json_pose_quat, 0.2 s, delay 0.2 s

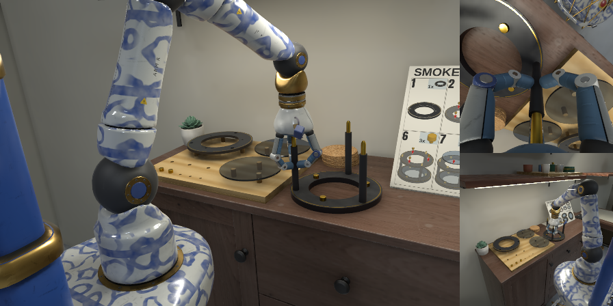R 437 -138 73, 1 1 -100, -7 100 1, 11, tips 0 -13 130, 11 7 131, -12 7 131. Base. Camera -363 -544 431, 76 56 -33, 57 -82 -9
{"arm": {"position": [0.437, -0.138, 0.073], "rotation": [0.006, -0.037, 0.999, 0.003], "gripper": 0.011, "thumb": [0.000, -0.013, 0.130], "index": [0.011, 0.007, 0.131], "middle": [-0.012, 0.007, 0.131]}, "base": [0.000, 0.000, 0.000]}

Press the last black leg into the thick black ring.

{"arm": {"position": [0.437, -0.138, 0.075], "rotation": [0.002, -0.036, 0.999, 0.004], "gripper": 0.021, "thumb": [0.000, 0.012, 0.109], "index": [-0.020, -0.011, 0.093], "middle": [0.018, -0.012, 0.092]}}
